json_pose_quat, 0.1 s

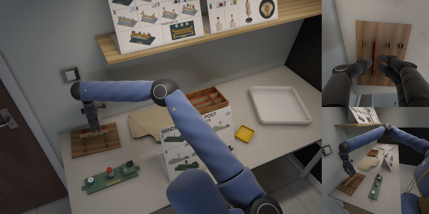R 903 194 93, -1 0 -100, -99 12 1, 16, tips 0 -20 176, 15 18 178, -15 18 178. Base. Camera -87 212 1184, 64 -28 -71, -40 -92 0
{"arm": {"position": [0.903, 0.194, 0.093], "rotation": [0.005, 0.665, -0.747, -0.003], "gripper": 0.016, "thumb": [0.000, -0.020, 0.176], "index": [0.015, 0.018, 0.178], "middle": [-0.015, 0.018, 0.178]}, "base": [0.000, 0.000, 0.000]}

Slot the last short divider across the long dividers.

{"arm": {"position": [0.906, 0.215, 0.090], "rotation": [0.001, 0.664, -0.748, -0.002], "middle": [-0.015, 0.019, 0.178]}}
